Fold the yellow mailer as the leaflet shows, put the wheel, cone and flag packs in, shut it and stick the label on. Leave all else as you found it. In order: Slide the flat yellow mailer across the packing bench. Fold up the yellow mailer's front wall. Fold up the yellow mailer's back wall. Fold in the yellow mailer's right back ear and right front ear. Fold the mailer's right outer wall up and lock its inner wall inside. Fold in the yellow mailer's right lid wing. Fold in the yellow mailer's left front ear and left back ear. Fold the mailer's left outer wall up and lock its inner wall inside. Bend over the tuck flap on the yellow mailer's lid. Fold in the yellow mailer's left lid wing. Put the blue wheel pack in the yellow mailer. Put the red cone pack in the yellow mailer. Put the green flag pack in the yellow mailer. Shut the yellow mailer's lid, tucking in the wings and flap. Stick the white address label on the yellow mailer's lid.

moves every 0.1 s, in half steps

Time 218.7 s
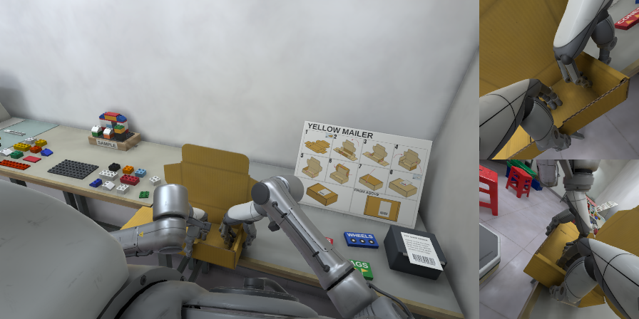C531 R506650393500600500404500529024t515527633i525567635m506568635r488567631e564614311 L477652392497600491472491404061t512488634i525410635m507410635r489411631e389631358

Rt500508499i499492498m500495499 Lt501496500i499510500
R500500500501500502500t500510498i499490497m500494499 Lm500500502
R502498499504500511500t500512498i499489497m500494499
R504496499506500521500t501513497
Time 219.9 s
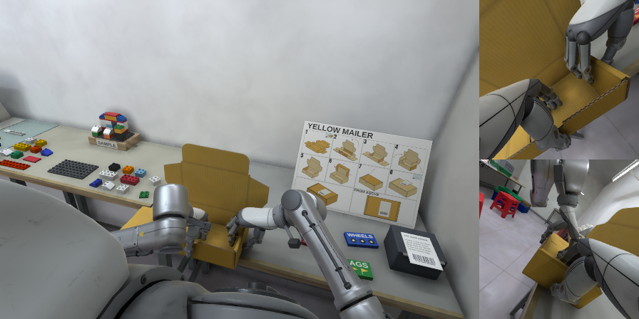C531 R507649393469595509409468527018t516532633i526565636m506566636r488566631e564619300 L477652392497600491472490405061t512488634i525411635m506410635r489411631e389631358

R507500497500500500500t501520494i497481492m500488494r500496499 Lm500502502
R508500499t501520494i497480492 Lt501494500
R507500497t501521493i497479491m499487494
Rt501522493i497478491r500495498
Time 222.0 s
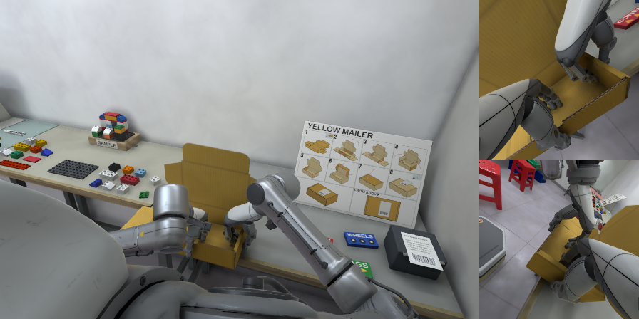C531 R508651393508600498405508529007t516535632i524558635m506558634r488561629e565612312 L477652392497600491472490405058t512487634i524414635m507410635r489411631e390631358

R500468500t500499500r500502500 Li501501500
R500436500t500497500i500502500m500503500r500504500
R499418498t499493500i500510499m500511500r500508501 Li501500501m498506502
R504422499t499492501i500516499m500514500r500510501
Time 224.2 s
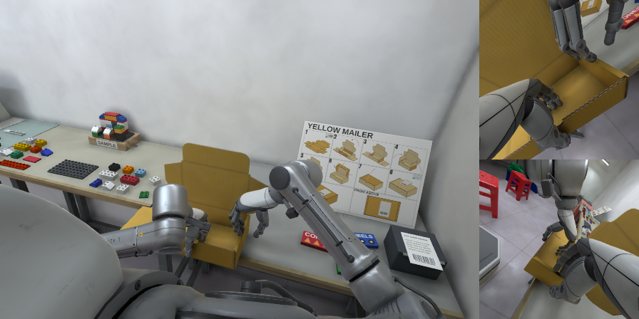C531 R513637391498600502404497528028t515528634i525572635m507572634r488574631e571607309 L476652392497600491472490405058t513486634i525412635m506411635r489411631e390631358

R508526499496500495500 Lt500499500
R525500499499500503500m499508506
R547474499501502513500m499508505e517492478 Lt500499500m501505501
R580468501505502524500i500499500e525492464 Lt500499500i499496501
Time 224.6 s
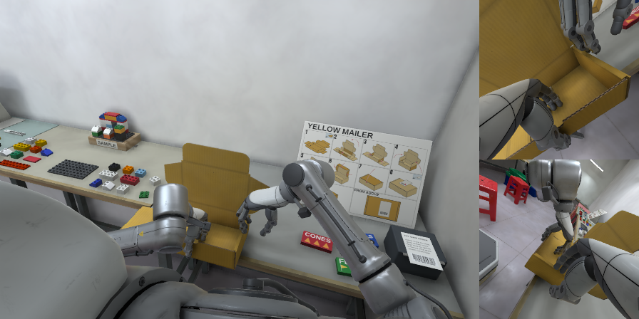C531 R519633391491600503405490528035t515528634i526577637m506580639r488574631e573607306 L477652392497599490472490405058t512488634i525414635m506413635r489411631e390631358

R597472505508500531500i499497499m500497498 Lt500499500i499494501
R595482518509500533500i499497499m501494497 Lm501503502
R579486538507502534500m501494497 Lt500498500i499493501
R549492558504512531500m500497498 Lm501502501
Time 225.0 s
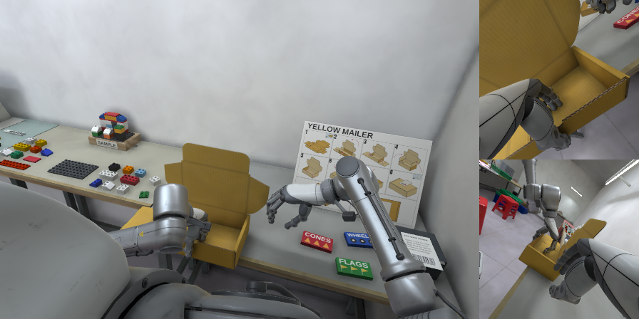C531 R535630395470595509409469527031t515528634i525574636m507575636r488574631e576605303 L477652392497599490472490405058t512487634i525413635m506413635r489411631e390631358

R524496572498522529500i500499500
R512498575495526526500 Lm501501501
R503496572494526522500 Li500493501
R468494556494520513500 Li500492501m501500501
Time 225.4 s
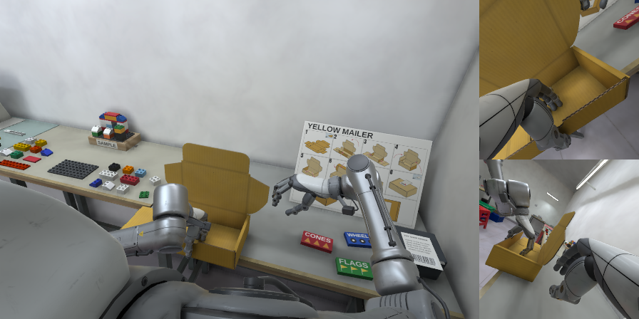C531 R538628411452587513424452544030t515528634i525573636m506574635r488574631e571606311 L477652392497599490472490405058t512487634i525413635m506413635r489411631e389631358

R437494531495512504500
R440496489
R461498455502504499500 Lm501499501
R473500437
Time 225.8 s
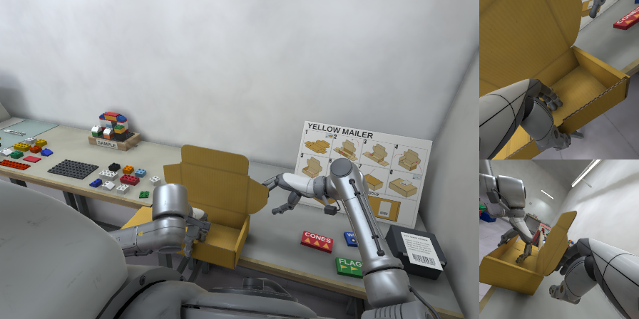C531 R529628409452587514426452547030t515528634i525573636m506574635r488574631e569610308 L477652392497599490472490405058t512487634i525412635m507413635r489411631e389631358

R469502437500500500500 Li500491500
R458502443 Lm500499501
R451500451
R442502463i501502500 Li500491501m500498501
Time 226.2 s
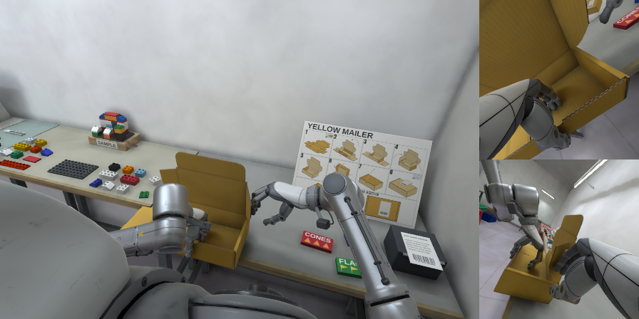C531 R522628398453587515426452547029t515528634i524572635m506574635r488574631e570614297 L477652392497599490472490405058t513486634i525412635m507413635r489411631e389631358

R435502476499502503500i502503500
R429502494501506502500 Lt500500501
R433500505500508500500 Lt500501500m501498501
R458500508i499499500m501503500
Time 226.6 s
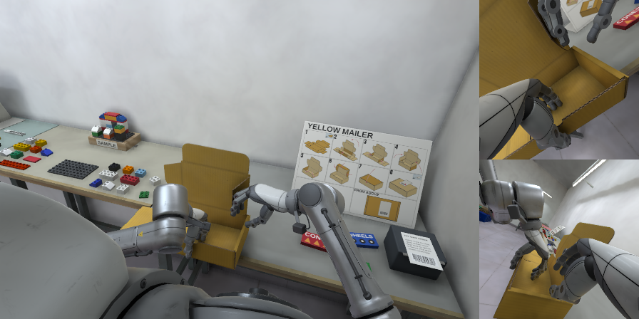C531 R508628395453587516429452551030t515528634i526574635m506574635r488572631e567619295 L477652392497599490472490405059t512487634i524412635m507412635r489411631e389631358

R483500500501500497500i499499500m500501500
R500500478502492488500r500503500 Lm500498501
R505500457502486478500m500499500 Lm500497501
R505500447504482473500r500503501
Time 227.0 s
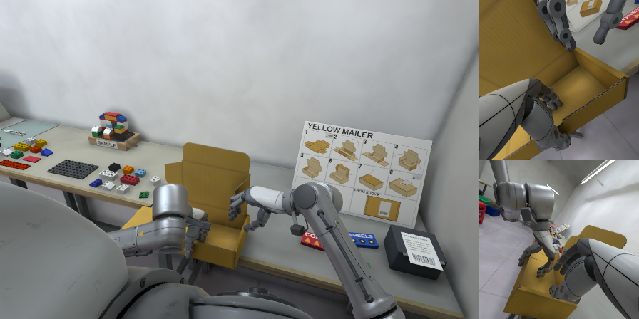C531 R508628391459590516423457547030t515528634i525574635m506574635r488574631e569617293 L477652392497599490472490405059t512487634i524412635m507412635r489411631e389631358

R504500451503482475500 Li501491500
R504500471502488484500
Rr500499500
Li501491501m500497501
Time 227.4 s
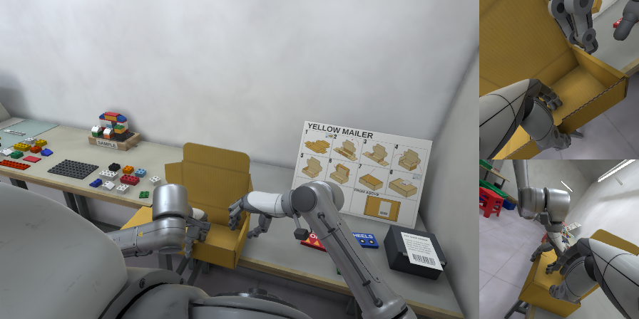C531 R509628384469594515415466539030t515528634i525574635m507574635r488575632e573614291 L477652392497599490472490405059t512487634i525411635m507412635r489411631e389631358

hold
hold
R495502504497500499500t500499500m500501500
R482508514494508491500t499496500i500504500m500504500r500503499 Lm500496501
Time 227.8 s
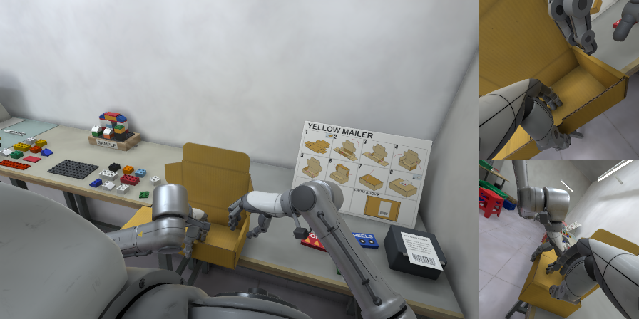C531 R509628384469594514414466539030t515528634i525574635m507574635r488575632e573614292 L477652392497599490472490405059t512487634i525411635m507412635r489411631e389631358

R466512524489514483500t499493500i500507500m500507500r500507499
R459514531487518479500t499491500i500509500m500509500r500509500
R457516532487520479500 L494528496
R457516532487520479500 L493512492
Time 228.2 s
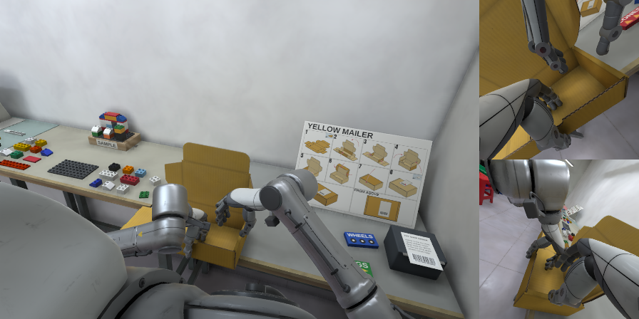C531 R502631390483598508416481551047t513519634i525582635m507583635r488583631e569614301 L477652392497599490472490405059t512487634i525411636m507411635r489411631e389631358

R456516530487520479500 L487494490491500504500
R457514532489520478500 L465488499499500492500i501493500
R459520527490518480500 L439486509508498477500i501497499m500501500e413508476
R471550514495510487500 L424486515511498468500i499506499m500503499e387508463
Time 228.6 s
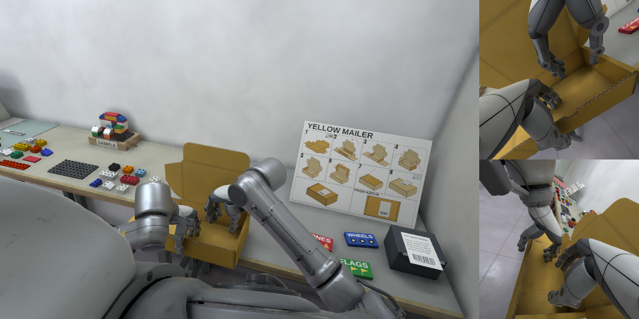C531 R494636397499600500423499564050t513518634i525583635m507584635r488584632e561615314 L469650393507599492472495404065t512487634i526403636m507408636r489411631e381633355

R486584501500504494500 L420490516506496465500i499508499e385506453
R499590496 L421494518499494466500i499507500e388504445
R503570497 L422498520494492464500e395500440
R501548497 L421498523492492462500e400494436
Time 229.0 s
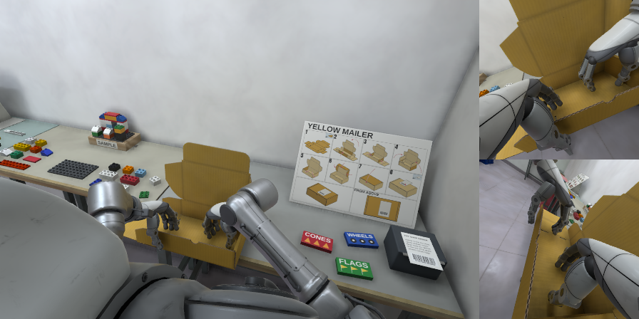C531 R493652397500600500424500565050t513518634i525583635m507584635r488584632e557620310 L454648397532594492475500403060t512487634i525411635m507411635r489411631e358633345

R499536498 L418500521492490462500e405490434
R501522497i500501500 L420498521492490464500
L426502520493492466500
L455500516496494478500
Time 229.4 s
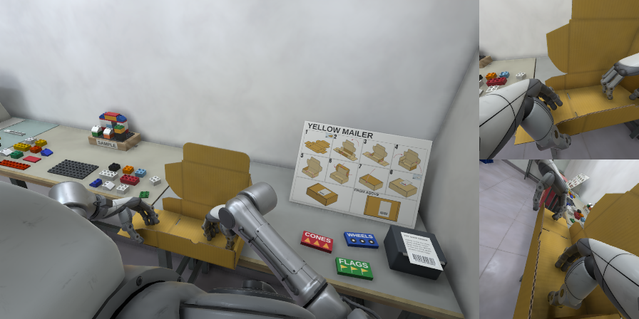C531 R493653397500600500424500565050t513517634i525582635m507583635r488584632e556621309 L439648401555583489481500402060t512487634i525412635m507411635r489411631e339630332

Rt500502501i500503501
Rt500502500m500501501
Rt500503500
Ri500504501
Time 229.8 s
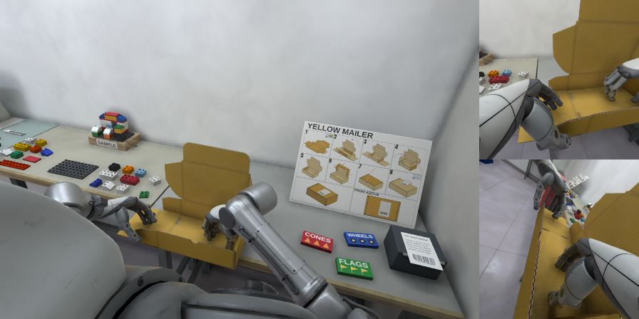C531 R493653397500600500424500565050t513517634i525582635m507583635r488584632e556621309 L438647402556582490482500402060t512487634i525412635m507411635r489411631e337630330

hold
Rm500501501
R501522497i500505501 L503502501
Rt501503501m500502501
hold
Rt501504500i500506500
hold
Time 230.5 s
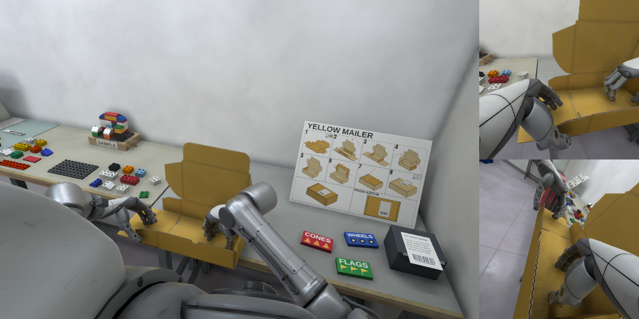C531 R493653397500600500424500565049t513517634i525582635m506583635r488584632e556621309 L439648402556582490482500402060t512487634i525412635m507411635r489411631e338630330

Ri501507501 L504500516499498498500t499504500i500496500m500497500r500496500
Rt501504500 L510498541499492492500t499505500i500495500m500496500r500495500
L522496556498488490500
Rt501505500 L536498554498484490500
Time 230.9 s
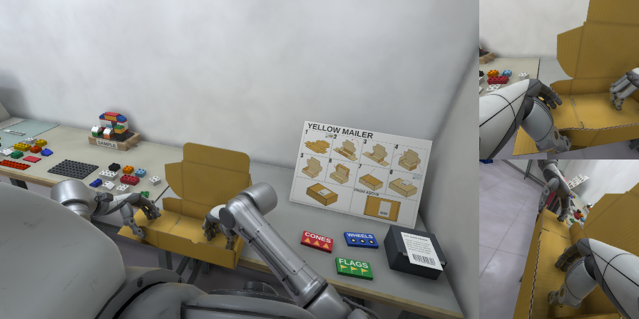C531 R493653397500600501424500565050t513517634i525582635m507583635r488584632e556622309 L441648408560580491486500401069t511493634i525407635m507407635r489407631e342631333

Ri501507501 L552498540501484491500
L564500516501484491500t500498500
Rm500503501 L568500493501490491500t500497500
Ri501508501 L564500473501498491500
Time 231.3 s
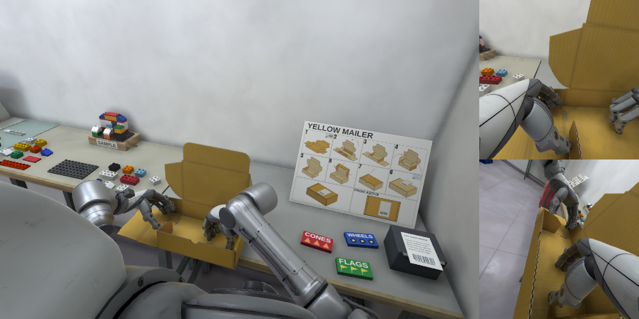C531 R493653397500600501424500565050t513517634i525582636m507583635r488584632e556622309 L451647413565576497495500400070t511493634i525407635m507407635r489406631e356638333

Ri500508500 L528502478499508492500t500498500
Rt501505500m499502500 L470500501499512496500t500499500e448476510
L426500525499514498500e409452525
L412498533500516500500t500501500
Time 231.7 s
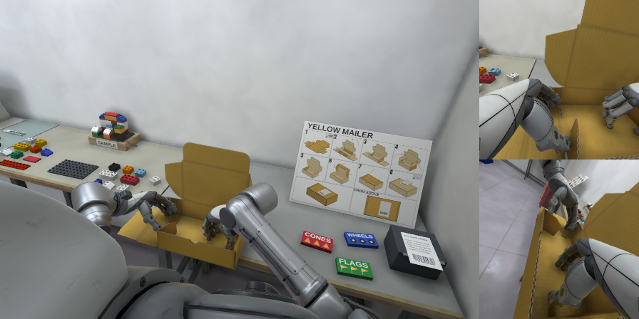C531 R493653397500600500424500565051t513518634i525585635m506584635r488584632e556621309 L451647412567573492488500401067t512490634i525407635m507407635r489406631e350635334

L413500536500518500500
Ri501506501 L415498540500520500500t500501500
Rm500501501 L438500550500522500500t500501500
Ri501505501 L476500570500526500500
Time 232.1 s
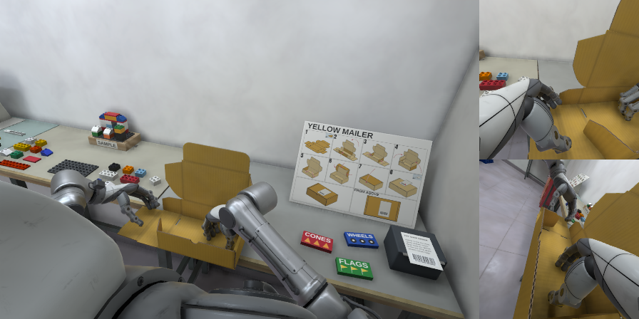C531 R493653397500600500424500565051t513518634i525585635m506584635r488584632e556621309 L436647418566573484476500403068t512491634i525407635m507407635r489406631e332620342

R501522497 L519500564500530500500
Rm501501501 L550498530500532500500
L545498474499530498500
L516498425496528495500
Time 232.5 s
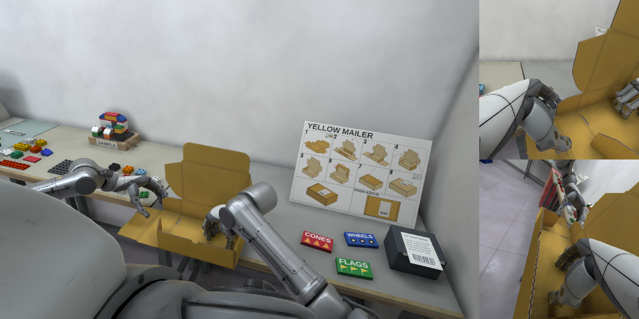C531 R493653397500600500424500565051t513517634i525584635m506584635r488584632e556621309 L441647425561573468454500411068t512491634i525406635m507407635r489406631e334610358

L506500412497514493500
Rt501506499 L532502434501494491500
L562502456503480490500
L576502468503478490500
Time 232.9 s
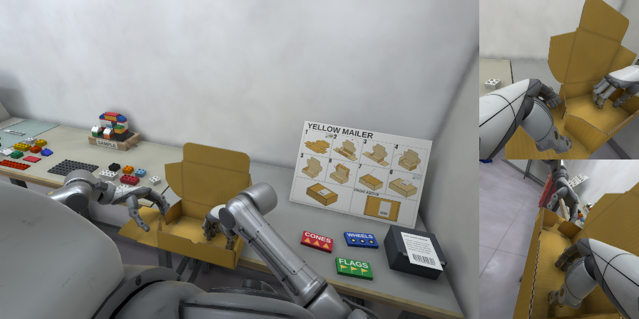C531 R493653397500600501424499565050t513518634i525584635m507584635r488584632e556622309 L446647412565569469454503411068t512491634i524407635m507407635r489406631e333617349

Ri500505501 L577502472501478491500
L578504474502478493500
L563502480502482495500
hold
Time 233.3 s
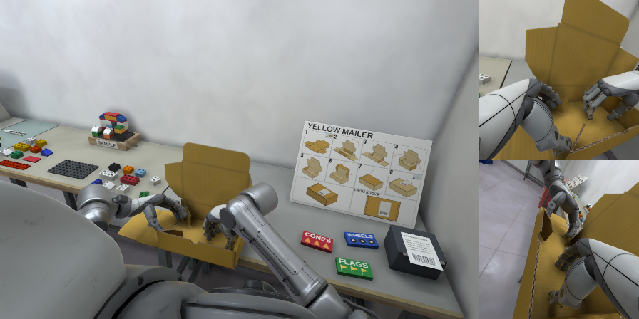C531 R493653397500600501424499565050t513518634i525584636m507584635r488584632e557622309 L461647407572566479467506406068t512491634i525407635m507407635r489406631e349633338

Rt501505500m500501500 L510500498501496497500t500501500
Ri499504500 Lm500499500
hold
hold
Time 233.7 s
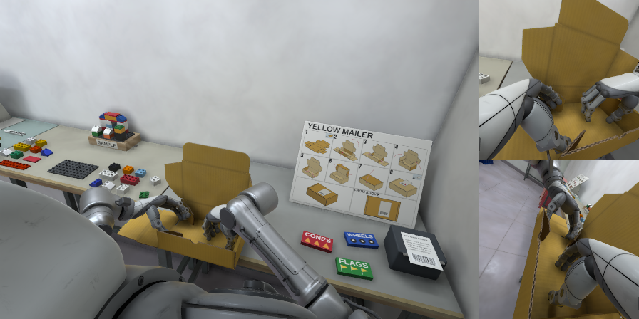C531 R493653397500600501424499565050t513518634i525584636m507584635r488584632e557621309 L462647406573566481469507405068t512491634i525407635m507407635r489406631e351634336

hold
Rt501505501 Lt500502500
Rm500500501
Lm499498500
Rt501504500i500503500 L487496499502498495500
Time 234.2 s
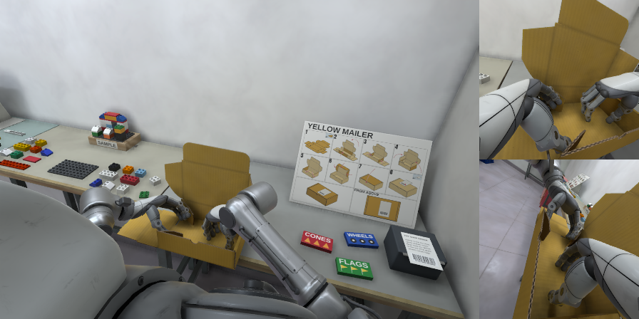C531 R493653397501600500424500565050t513519634i525585635m506584635r488584632e556621309 L462647407573566481469507405068t512491634i525407635m507407635r489406631e351634336

L458490497509494484500
L436486495515492473500
L428486496518492469500m501501500
Rt501504500i500502501 L429484496518492469500
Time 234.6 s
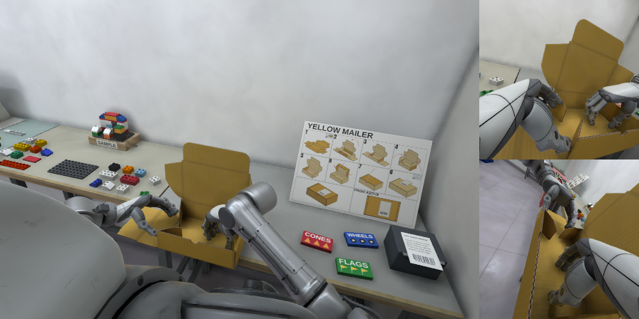C531 R493653397501600501424500565050t513518634i525584635m506584635r488584632e556621309 L452644406583555490476520405070t512492634i525407635m506405635r489406631e342634326

L429484496516492470500
L427494484515492473500t500499500
R501522497498500501500 L421510464518492480500
L419520446520492486500
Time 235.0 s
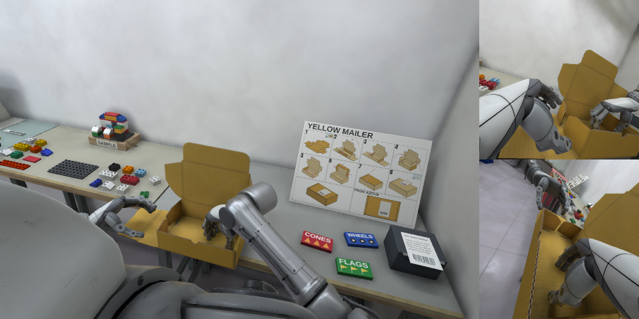C531 R493653397500600500424500565050t513518634i525584636m506583635r488584632e556621309 L437643403592539501486535407069t512492634i525407635m507406635r489406631e329628315

L418524440519492488500
Rt501504499m501501500 L418524440518492486500
L419526442518490486500
L436520452515492490500
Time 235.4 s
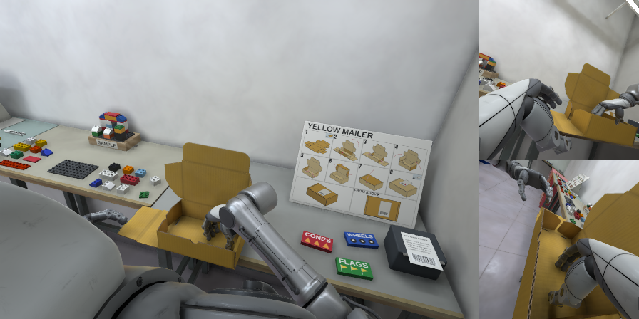C531 R493653397500600500424500565050t513517634i525584635m507583635r488584632e556621309 L419647392595530512496548412069t512492634i525407635m507406635r489406631e317619302

R502522495 L468510474
hold
Rm500501500
hold
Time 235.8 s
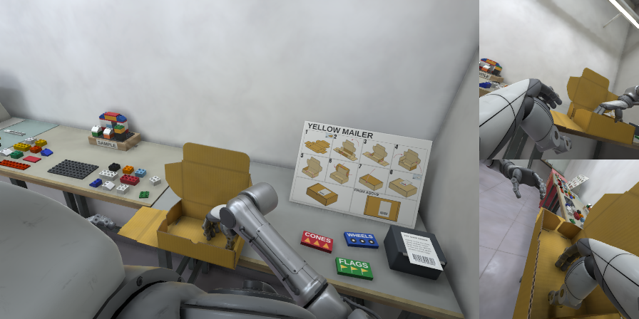C531 R493653397499600501424499565050t513518634i525584635m507584635r488584632e556621309 L415648389595528514498551414069t512492634i525407635m507406635r489406631e315617300

L502516499502500499500t501496500i500503500m500503500r500503500
Rt501505500 L503542501506500498500t501495500i500505500m500507500r500505500
Rm499500501 L503560503509498496500t501495500i500505500m500505500
Rt501505501 L503566503511498496500t501495500i500505500m500505500r500505500
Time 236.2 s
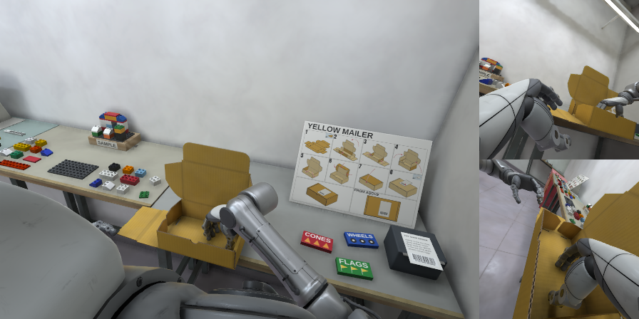C531 R493653397500600501424499565050t513518634i525584635m507584635r488584632e556621309 L416655389595526516499554416060t512488634i525411635m507412635r489410631e318619303

Ri500502501 L503568503510498494500t501496500i500505500m500505500r500505500
Ri500502500 L503568503509498494500t501496500i500504500
L510554520511498496500t500491500i500505500
L522530550516500496500t500500501i500501500
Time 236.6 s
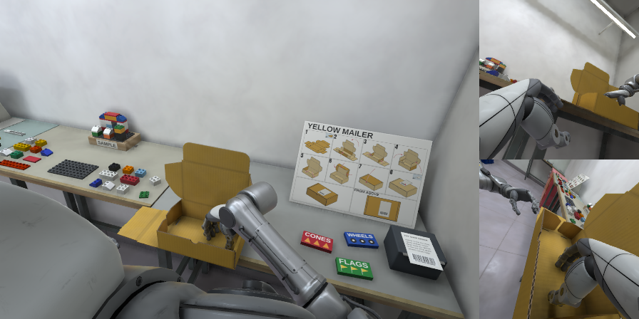C531 R493653397500600500424500565050t513518635i525584635m506584635r488584632e556621309 L416668391596520519503561420049t513482634i525417635m507416635r489415631e325626308

L524492561519506499500t500498500i500502500m500501500
Ri501501500 L518454545517510506500t500502500i500499500m499500500
Rt501504499 L513430523517512510500m500499500
L515422516519512510500i500498500m500499500
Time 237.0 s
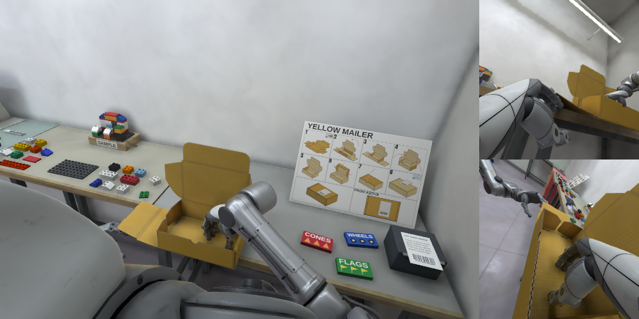C531 R493653397501600500424500565050t513518635i525584635m506584635r488584632e556621310 L420663400597519517499569428047t513481634i525418635m506417635r489415631e327626319

L523422519521514509500t500501500
L533426524521516509500
Rt501505500i501502501 L544434524521518511500
L555442526520518512500i501497500
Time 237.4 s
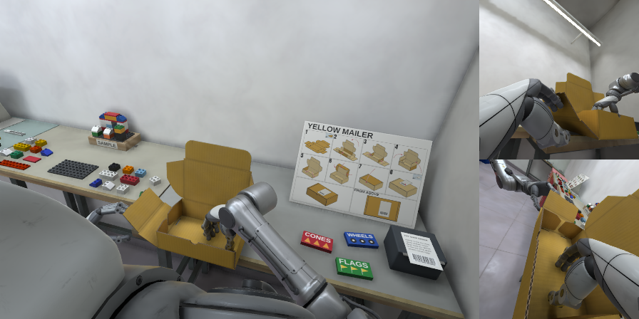C531 R493653397500600501424500565050t513517634i525584635m506583635r488584632e556621309 L427647404597525508485580441048t513482634i524418635m506416635r489415631e324620328

L562452527520518513500
Rt501506500m500501501 L566462526521520515500i501497500
L563468525523522519500i500497500
L562474525523522521500
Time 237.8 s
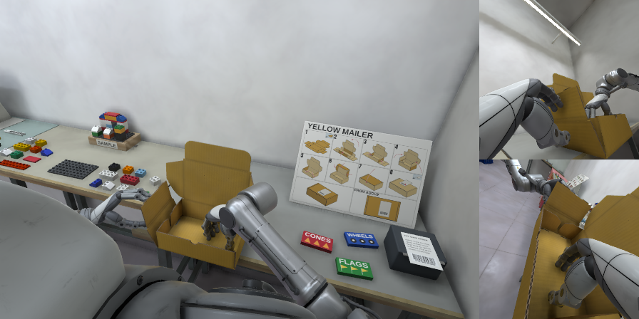C531 R493653397500600501424499565050t513518634i525584635m507584635r488584632e556621309 L438639408595533501471584455049t513482634i525416635m506416635r489415631e328615344

L557480519521524520500
Rm499501500 L551490504518528519500
L545494493518530519500i500499501
L541498490518530519500i500500501
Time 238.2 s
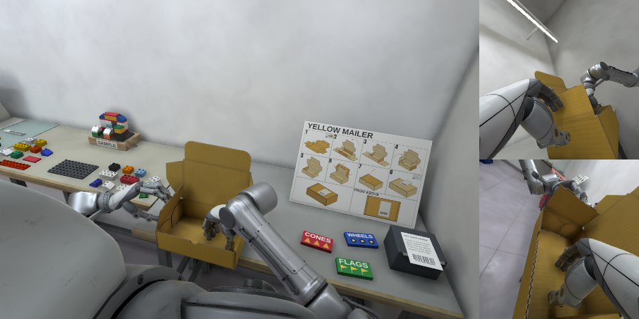C531 R493653397500600501424500565050t513518634i525584635m506584635r488584632e556621309 L450637410587547488451584477050t513482634i525415635m506416635r489415631e333607360

Ri500501501 L539498489516528519500
L536500488519528521500
L526500490521524522500i501500500
Rm501500500 L519502493524522523500i500501500
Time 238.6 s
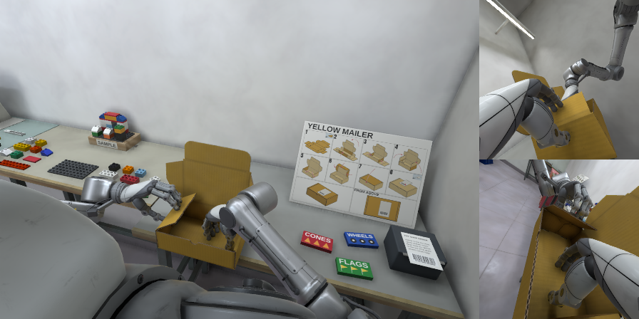C531 R493653397500600501424499565050t513518634i525583636m506584635r488584632e556621309 L456637408577561480438578499050t513483634i525415636m506417635r489415631e339598372

L515502494523518525500
L515504494520514529500
L515504494515510533500i500501499m500500501
Rt501506500i501502500 L516504496514508535500
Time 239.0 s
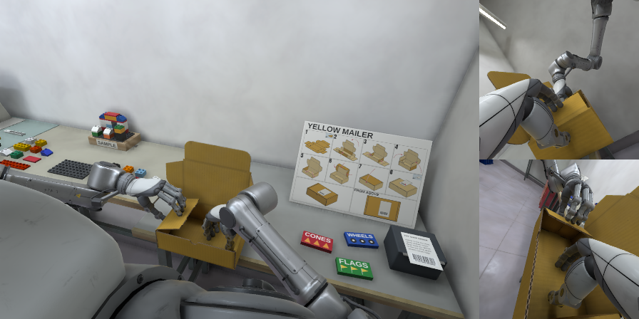C531 R493653397500600501424499565050t513518634i525583636m507584635r488584632e557621309 L457638407561577483425564517051t513483634i525416636m506416635r489415631e341586380

L516504496512506536500t500498500
Rt501506500 L516506496512504536500
Rm500499500 L515506494512504536500
L516506496510506537500t500497500m501499501
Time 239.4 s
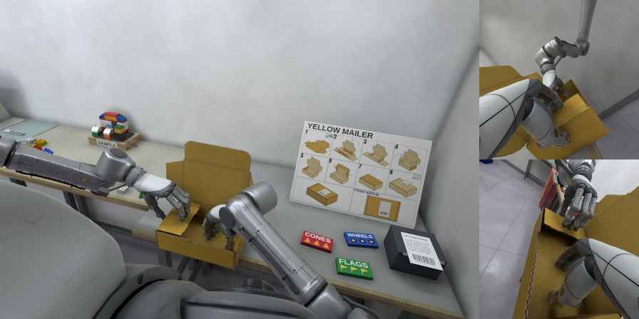C531 R493653397500600500424500565050t513518634i525584635m507584635r488584632e556621309 L459640406539591489412541525050t513484634i525417635m506417635r489415631e347571388

Ri500501500 L512506497507504529500
L508504499504502516500t501496500
hold
hold
